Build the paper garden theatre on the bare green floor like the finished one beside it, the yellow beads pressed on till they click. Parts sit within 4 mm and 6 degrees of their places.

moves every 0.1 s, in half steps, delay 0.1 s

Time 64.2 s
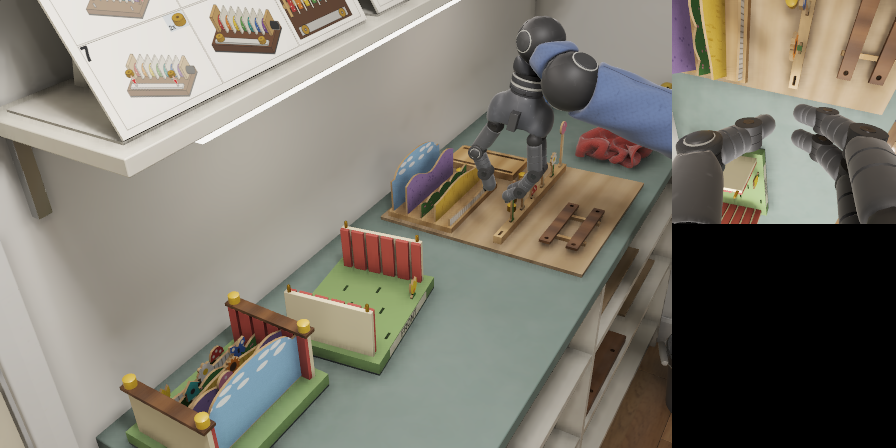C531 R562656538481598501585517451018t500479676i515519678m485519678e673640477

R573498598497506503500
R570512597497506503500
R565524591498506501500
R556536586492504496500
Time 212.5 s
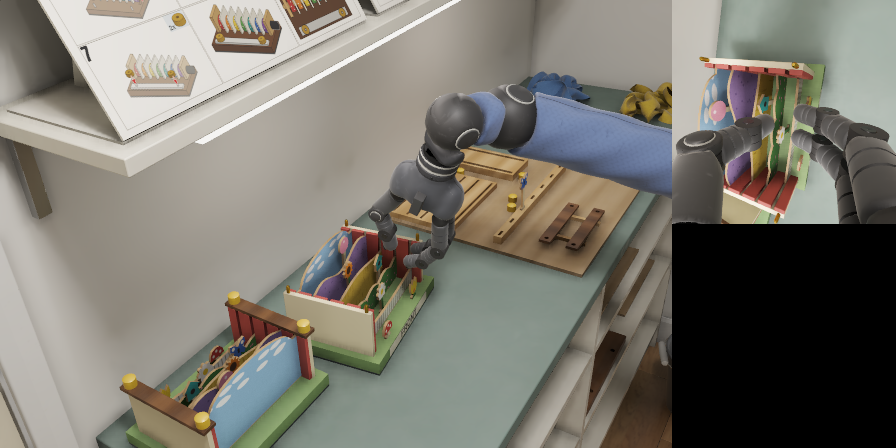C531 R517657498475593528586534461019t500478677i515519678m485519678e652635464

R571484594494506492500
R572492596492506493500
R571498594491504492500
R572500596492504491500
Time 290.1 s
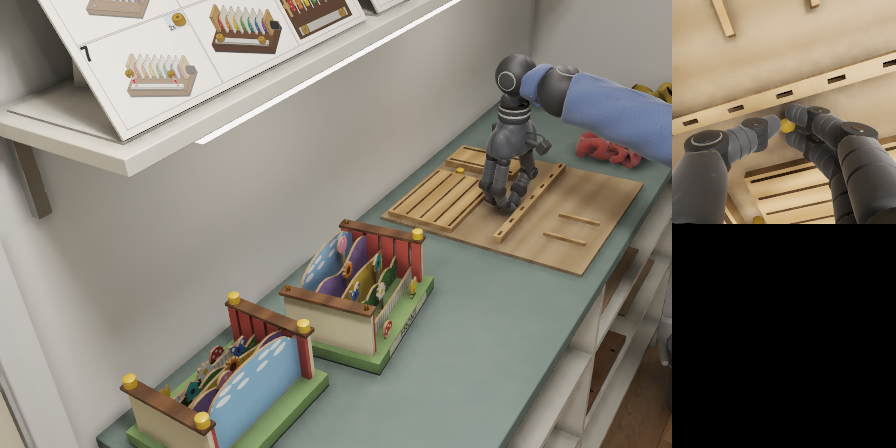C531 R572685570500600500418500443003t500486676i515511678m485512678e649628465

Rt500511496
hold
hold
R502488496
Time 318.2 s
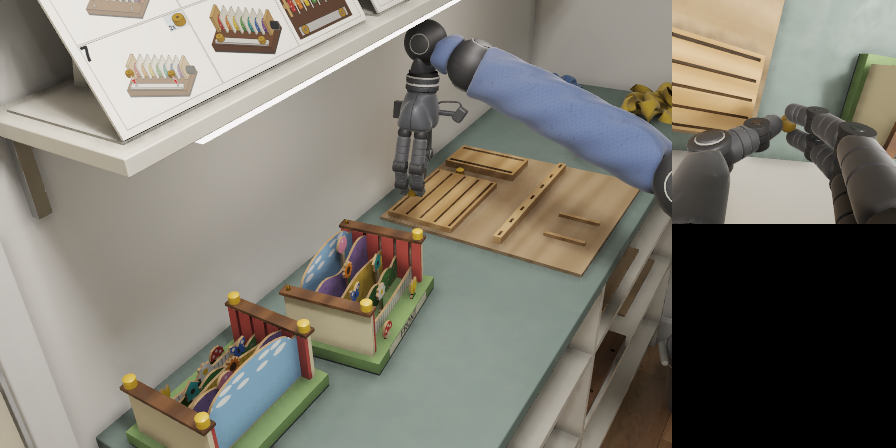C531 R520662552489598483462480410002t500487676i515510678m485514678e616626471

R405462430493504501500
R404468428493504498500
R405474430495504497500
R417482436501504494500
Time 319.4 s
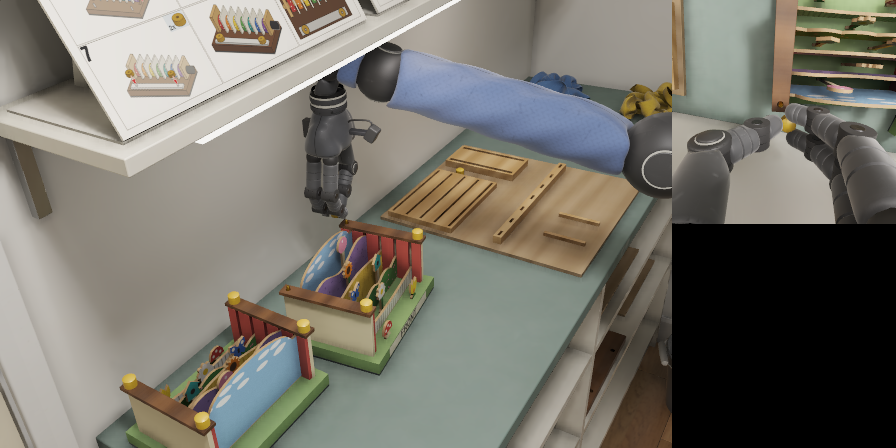C531 R486655525500600501455500411002t500487676i515510678m485514678e604616476

hold
hold
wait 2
R504494499
hold
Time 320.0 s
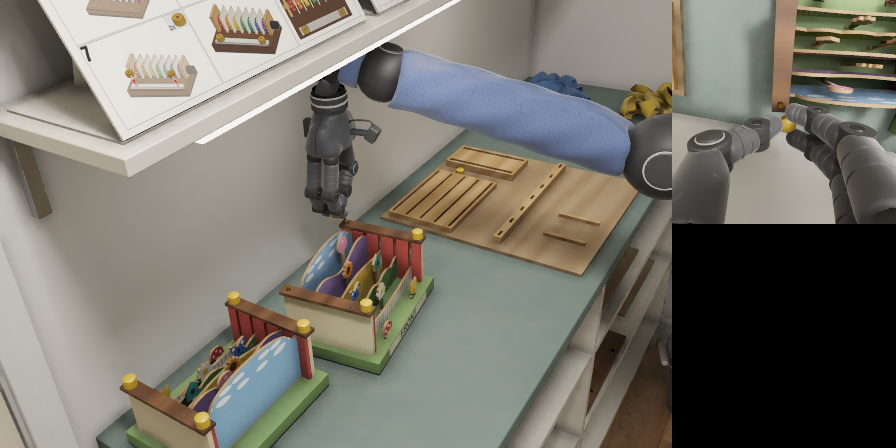C531 R486655524499600501455500411002t500487676i515510678m485514678e605617476

hold
hold
R513500500
R522502502
R525504503
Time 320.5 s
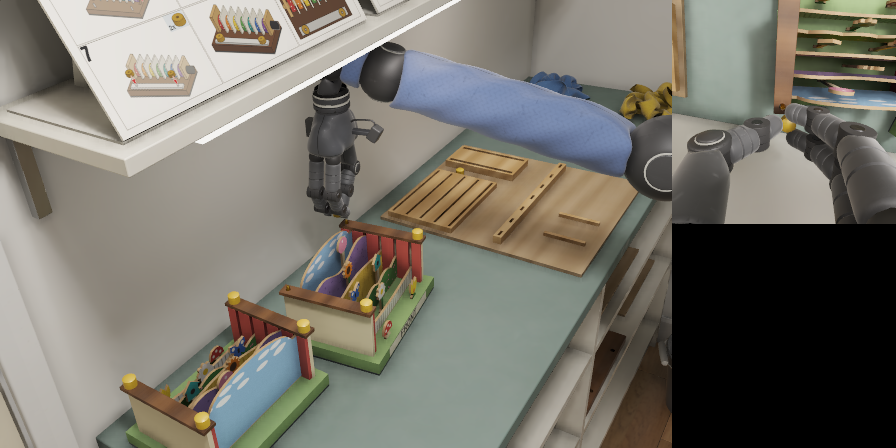C531 R488655525499600501455500411002t500487676i515510678m485514678e605617476

R520502499
R512502498
R506502498
R502502499
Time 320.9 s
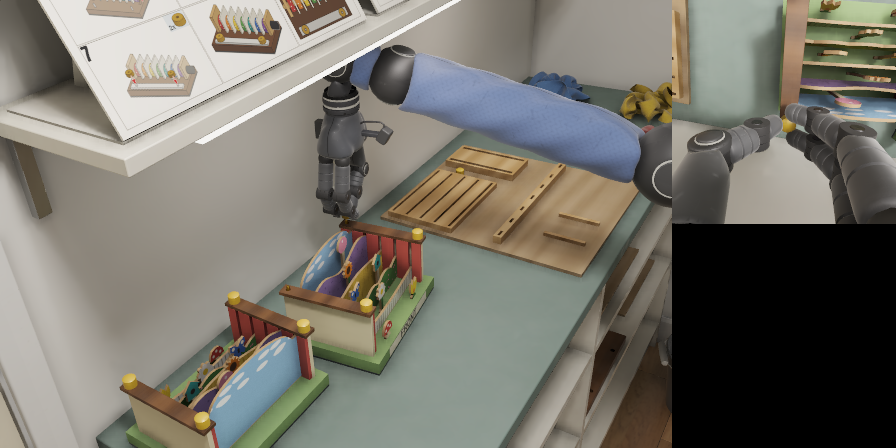C531 R491656525499600501455500411002t500487676i515510678m485514678e608620475

R502502499
R502502499
R503502497
R503502497
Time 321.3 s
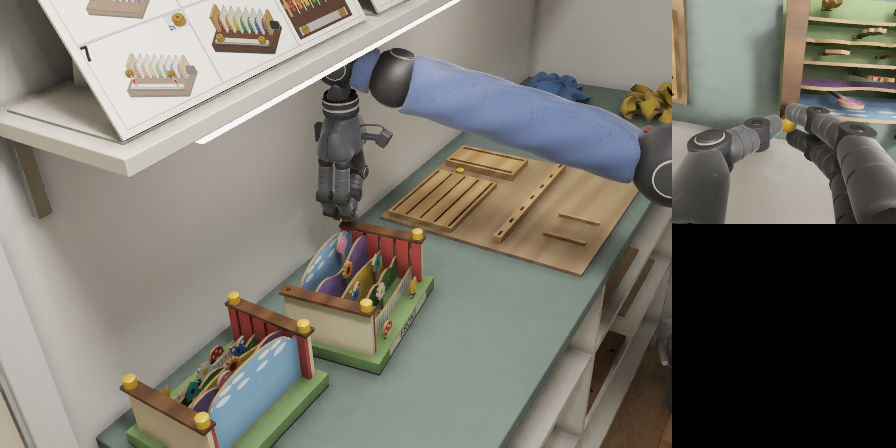C531 R491658525500600501455500411002t500487676i515510678m485513678e608620475

R503502497
R503502497
hold
hold
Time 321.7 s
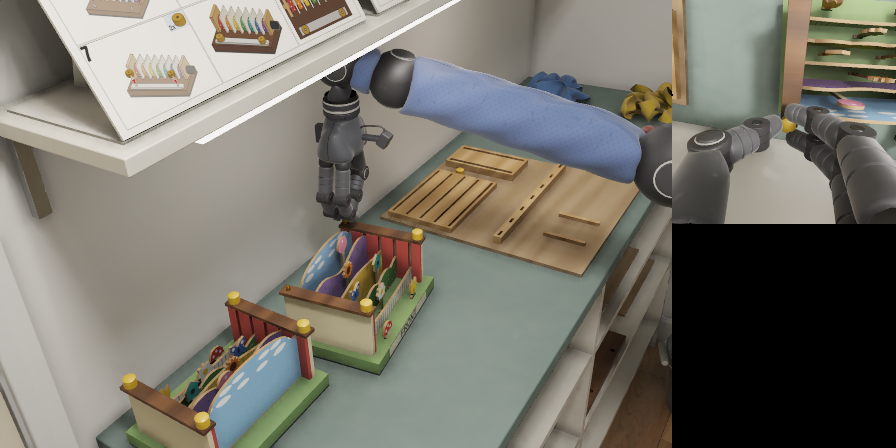C531 R491658525499600500455500411002t500487677i515510678m485513678e608620475

R502496499
R503490497t500513494i500495498
R502490496
R501492494
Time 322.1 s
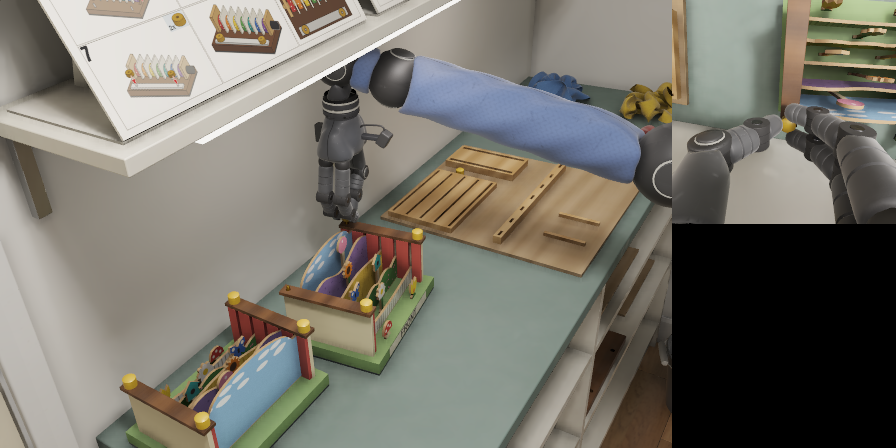C531 R491657525499600500455500411002t500487677i515510678m485513678e608620475

hold
hold
R503496497
R502498499
R502502499
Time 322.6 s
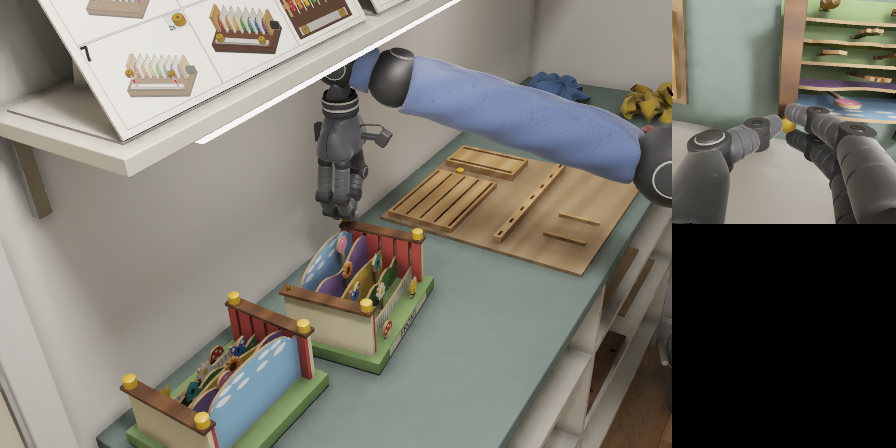C531 R491657525499600501455500411002t500487676i515510678m485513678e608620475

R502502499
R503504497
R503502497
hold
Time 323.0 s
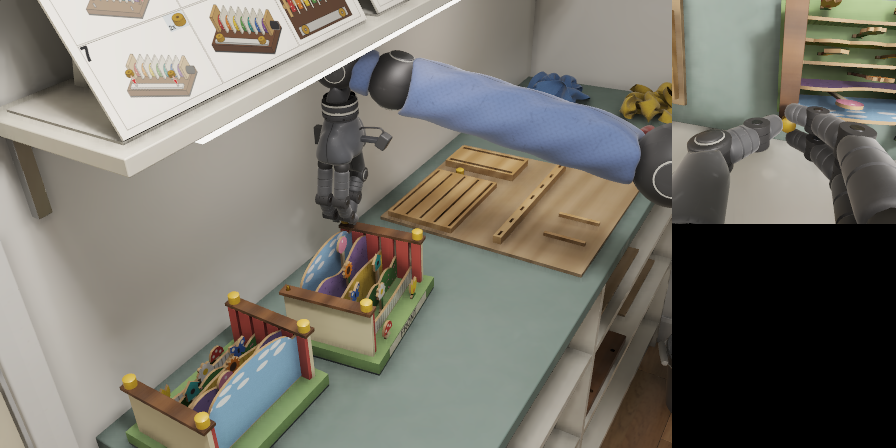C531 R491659525500600501455500411002t500487676i515510678m485513678e608620475

hold
R502500499
R502502499
R503506497
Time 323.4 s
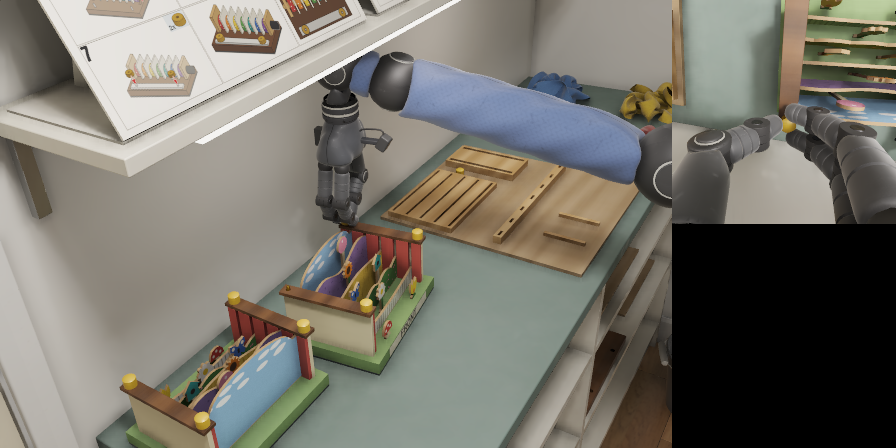C531 R490659525499600501455500411002t500487676i515510678m485513678e608620475

R503510497
R505514496
R505518496
R505522496
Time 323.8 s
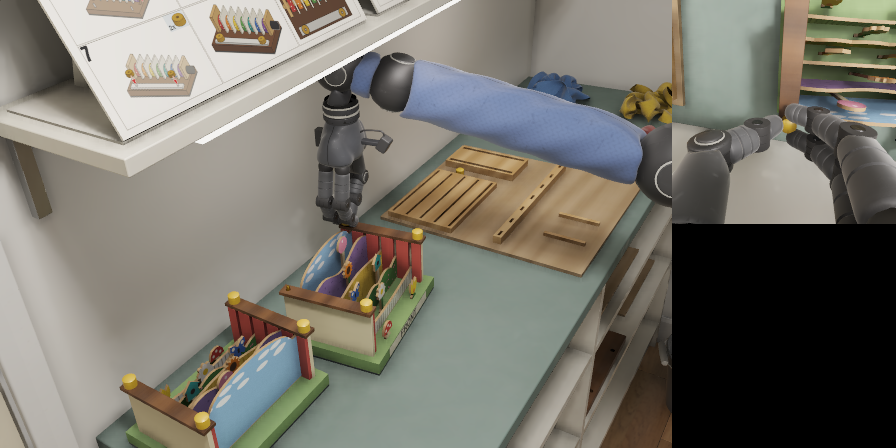C531 R491659525499600501455500411002t500488676i515510678m485514678e609620475

R506524498t500511495i500492497m500490497
R506526498
R505524496
R505518496
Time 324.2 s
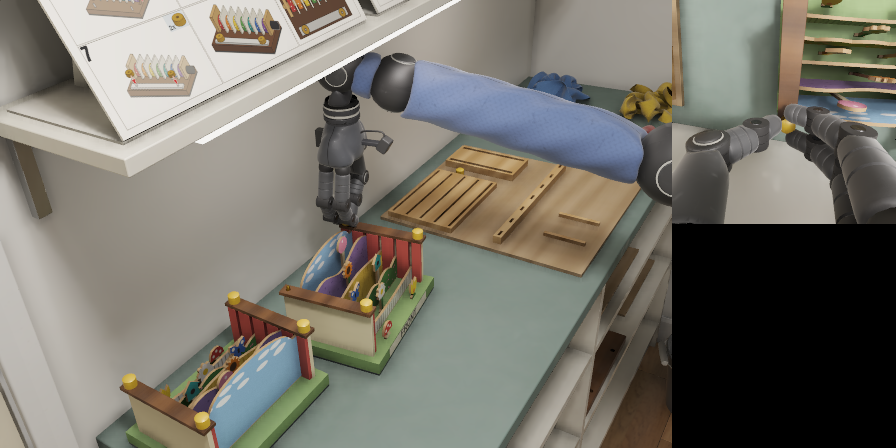C531 R490660525499600500455500411002t500486676i515509677m485513677e608620475

R505512496
R503504497
R503498497t500509497i500495498m500493498
Rt500503499i500498499m500497499
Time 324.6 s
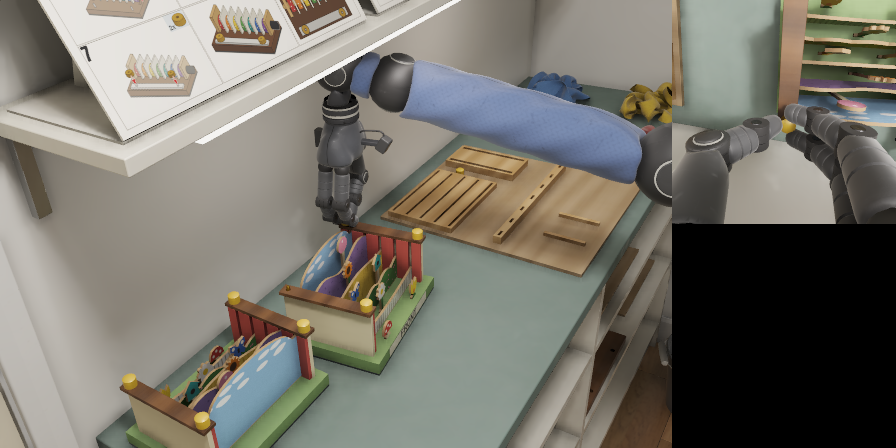C531 R490660525499600500455500411002t500487676i515510677m485513678e608620475

R505498496t500499500i500501500m500500499
Rt500498500i500502500m500502500
Rt500497500i500503500m500503500
Rt500496500i500504500m500504500
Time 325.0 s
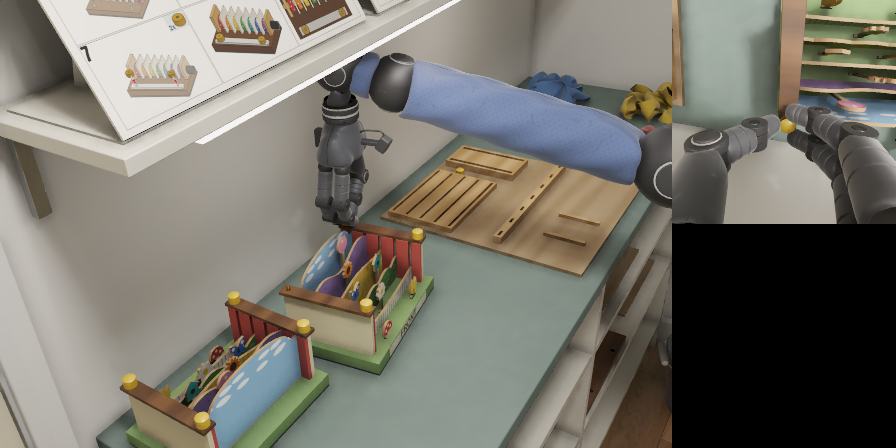C531 R490660525499600501455500411006t500485676i515511677m485515677e608620475

Rt500495500i500508500m500505500
Ri500509501m500506501
Ri500509501m500506501
Ri500507501m500505501
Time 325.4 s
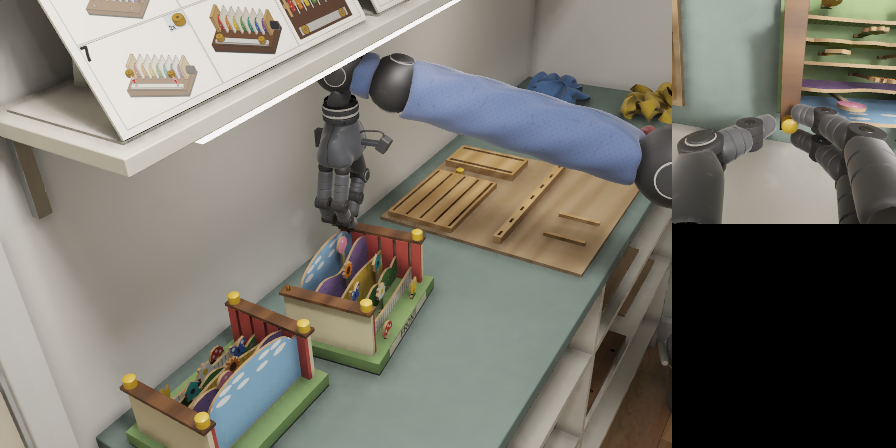C531 R491660525499600500455500411016t500480676i515518677m485519677e609620475

R502496499i500506501m500504501
R502488499i500502501m500499500
R502472499i500498500m500497500
R504464499500500503500i500496500
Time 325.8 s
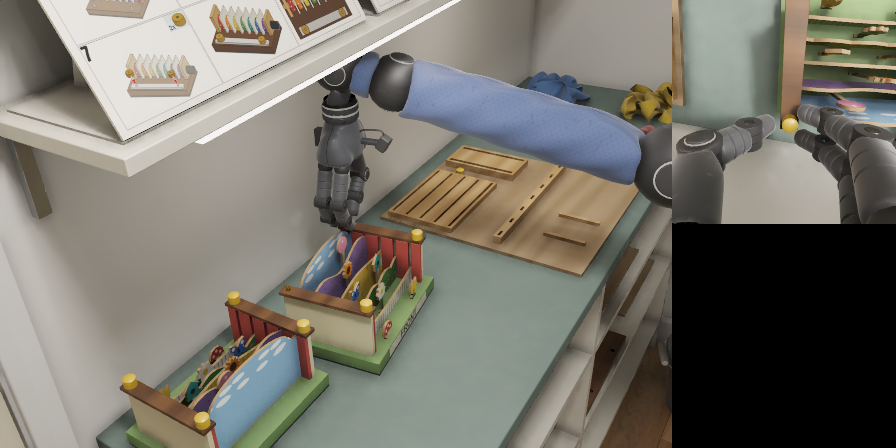C531 R490659525500600500455500411021t500479676i515523678m485522678e608620475

R507468499497500505500
R510480502495502509500
R511490504493504516500
R516500507489508524500
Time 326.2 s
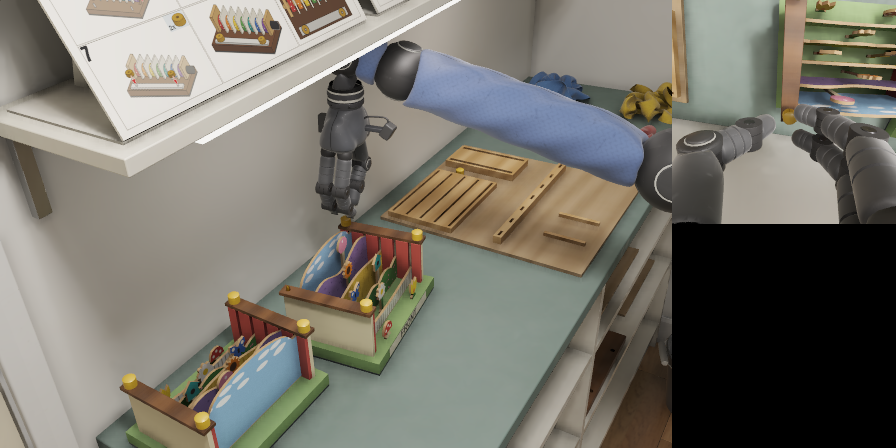C531 R491654525494600498454495411018t500479676i515520678m485520678e608620472

R524506511482510535500
R532510521477514542500
R537512524474516544500
R540504534473520540500
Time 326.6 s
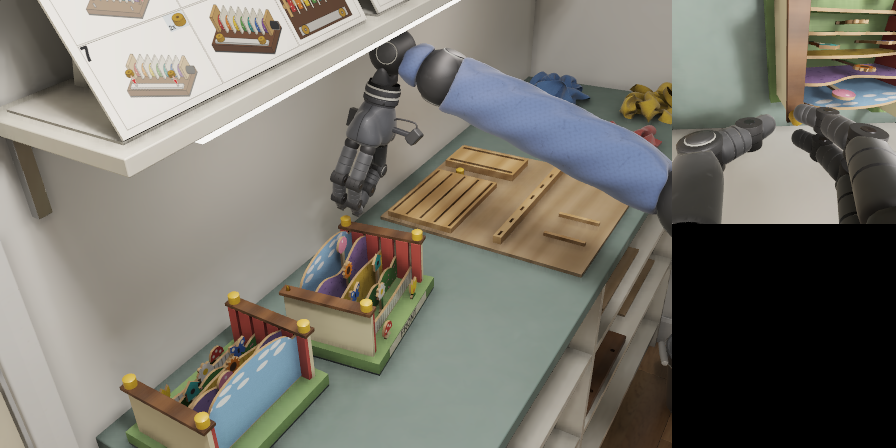C531 R496655528468594485452470418018t500479676i515520678m485520678e611625456

R545492543473522530500
R551472557476524514500e449460482
R552456568479526499500e472478533
R555456579480528488500
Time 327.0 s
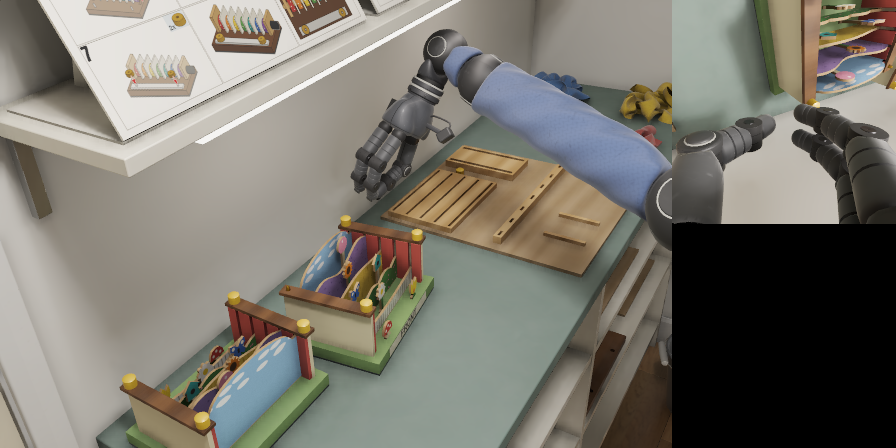C531 R505653538448582475447446434018t500479676i515520678m485520678e600617440

R553476578480526485500
R553510575479528486500
R554536577476532489500
R562544586473536486500
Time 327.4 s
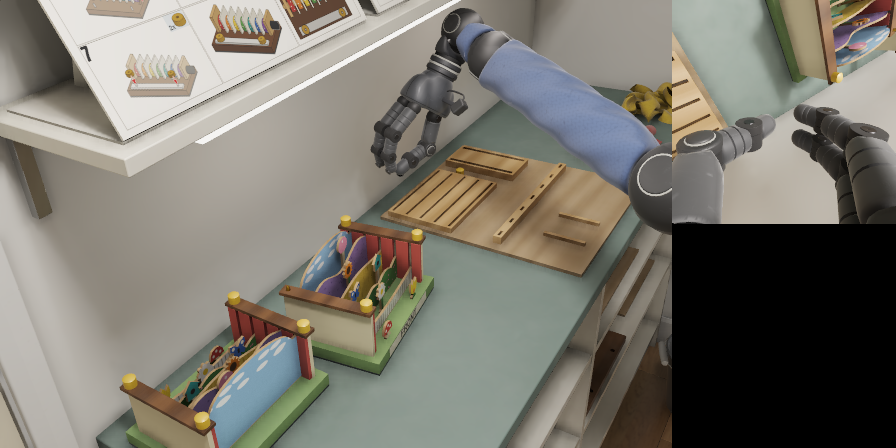C531 R517653556450582472429442459018t500479676i515520678m485520678e599615454

R565538594473536483500
R568528597474536480500
R569526599472538479500
R569528599472538479500
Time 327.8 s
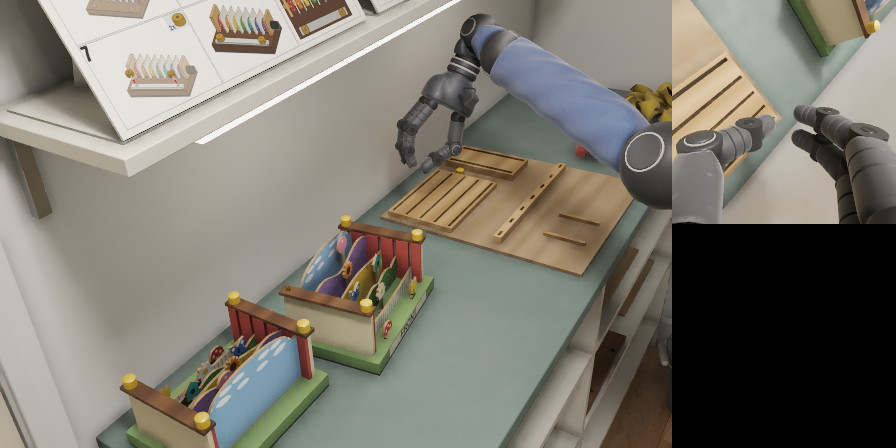C531 R529660574452582468417446487018t500479676i515520678m485520678e601616468

R568532597475538479500
R568532597475538479500
R568532597475538479500
R563528588478536479500
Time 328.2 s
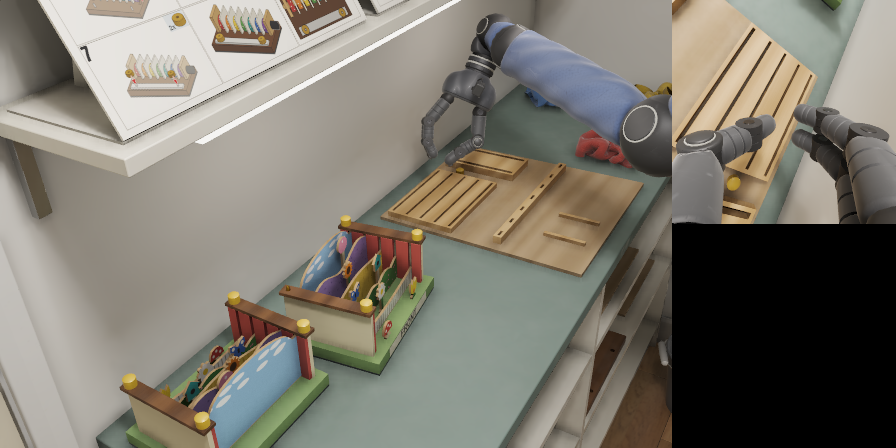C531 R543668595455582465411461521018t500479676i515520678m485520678e608615489

R558530579482532481500
R544530557486524486500
R525530531494514492500
R510524510499506496500
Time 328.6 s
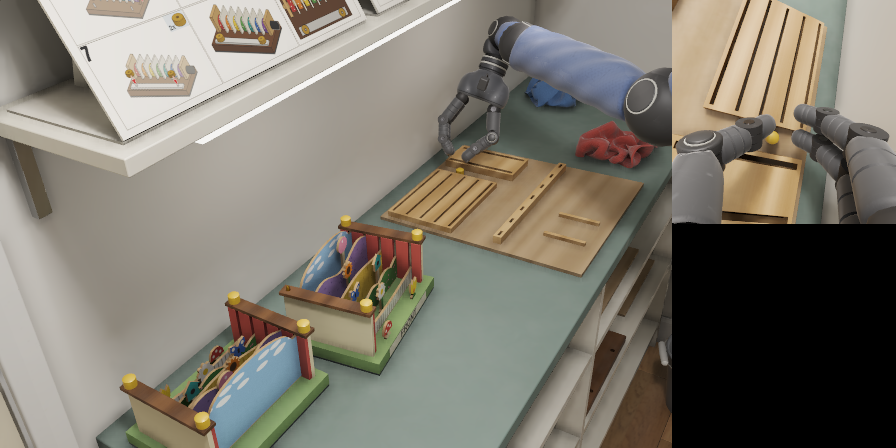C531 R553675610458582462413475543018t500479676i515520678m485520678e616612507

R503510500
R502498499
hold
hold
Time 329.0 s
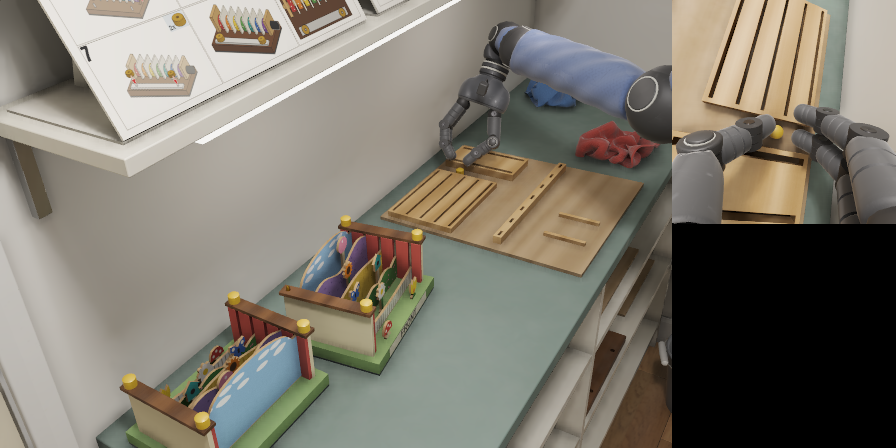C531 R553678610458583463414477545018t500479676i515520678m485520678e617612509

R503510497
R503524495
R503530495
R502526496
